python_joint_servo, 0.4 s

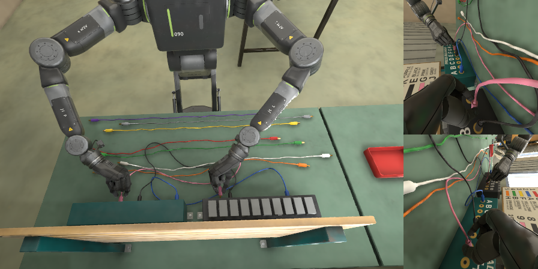R joints 89 47 -122 70 3 23 24, 631 -277 61, 72 1 -69, -1 100 1, 9, tips 15 30 124, 15 64 125, 6 43 74, -10 41 66, -21 39 60. L joints 87 30 -119 78 9 -2 24, 636 85 63, 75 -1 -66, 0 100 -1, 1, tips 16 -35 124, 18 -57 126, 7 -45 63, -10 -43 56, -22 -41 51. Torso joints 327. Base. Camera 832 32 809, -50 -1 -87, 4 100 -3
right.servo_j([1.545, 0.824, -2.133, 1.217, 0.047, 0.396, 0.421])
right.gripper.move(0.009)
right.move_thumb(0.015, 0.030, 0.124)
right.move_index(0.015, 0.064, 0.125)
right.move_middle(0.006, 0.043, 0.074)
right.move_ring(-0.010, 0.041, 0.066)
right.move_little(-0.021, 0.039, 0.060)
left.servo_j([1.515, 0.522, -2.069, 1.354, 0.150, -0.041, 0.419])
left.gripper.move(0.001)
left.move_thumb(0.016, -0.035, 0.124)
left.move_index(0.018, -0.057, 0.126)
left.move_middle(0.007, -0.045, 0.063)
left.move_ring(-0.010, -0.043, 0.056)
left.move_little(-0.022, -0.041, 0.051)
torso.move(0.327)
base.move(0.000, 0.000, 0.000)

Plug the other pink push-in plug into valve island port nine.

right.move_thumb(0.015, 0.029, 0.124)
left.servo_j([1.448, 0.528, -1.983, 1.330, 0.104, -0.074, 0.384])
left.gripper.move(0.000)
left.move_thumb(0.021, -0.058, 0.114)
left.move_index(0.020, -0.034, 0.115)
left.move_middle(0.007, -0.044, 0.063)
left.move_ring(-0.010, -0.042, 0.056)
left.move_little(-0.021, -0.041, 0.051)
